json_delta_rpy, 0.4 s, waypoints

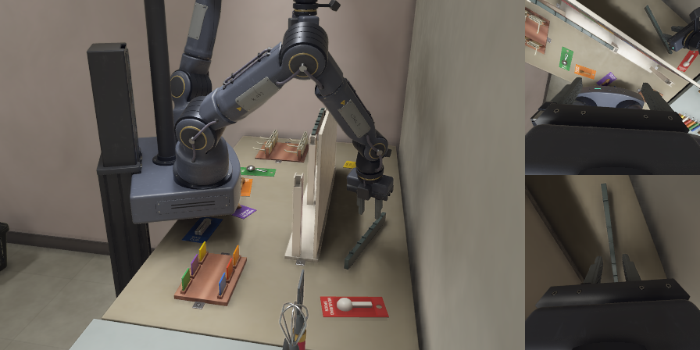R 497 -277 103, 17 20 -97, 70 -71 -2, 36. L 377 -12 472, 0 0 -100, 0 -100 0, 110. Base. Camera -27 -1351 717, 19 90 -40, 98 -21 0

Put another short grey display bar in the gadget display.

{"right": {"position": {"x": -0.7, "y": 0.8, "z": -46.6}, "rotation": {"roll": -0.9, "pitch": -0.7, "yaw": 2.0}}, "left": {"position": {"x": -0.1, "y": 0.2, "z": 0.0}}, "base": {"forward": 0.1, "left": -0.1, "turn_left": 0.0}}
